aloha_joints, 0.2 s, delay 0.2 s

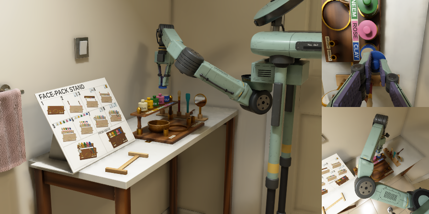R joints -51 118 70 94 64 109 40, 684 -6 1008, 1 11 -99, 100 -2 1, 13. Torso joints 544. Base. Camera -208 1742 1324, 45 -87 -22, -89 -46 0
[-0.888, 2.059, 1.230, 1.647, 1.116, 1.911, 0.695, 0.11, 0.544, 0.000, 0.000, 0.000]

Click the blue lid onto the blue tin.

[-0.935, 2.050, 1.205, 1.713, 1.096, 1.905, 0.668, 0.07, 0.544, 0.000, 0.000, 0.000]
